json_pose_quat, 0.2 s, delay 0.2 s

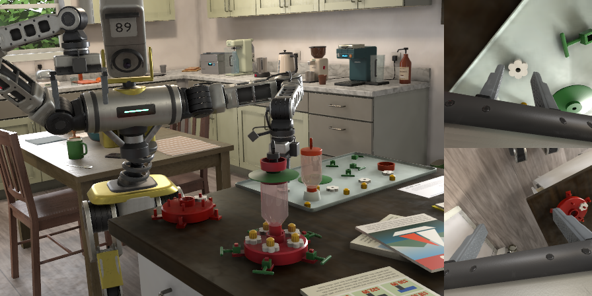R 291 -178 305, 0 0 -100, 0 100 0, 110. L 384 349 36, 0 0 -100, -72 69 0, 46. Base. Camera 1742 -346 486, -91 34 -22, 36 93 -5
{"right": {"position": [0.291, -0.178, 0.305], "rotation": [0.001, 0.000, 1.000, 0.001], "gripper": 0.110}, "left": {"position": [0.384, 0.349, 0.036], "rotation": [0.000, -0.393, 0.920, -0.002], "gripper": 0.046}, "base": [0.000, 0.000, 0.000]}

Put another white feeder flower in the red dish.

{"left": {"position": [0.383, 0.349, 0.018]}}
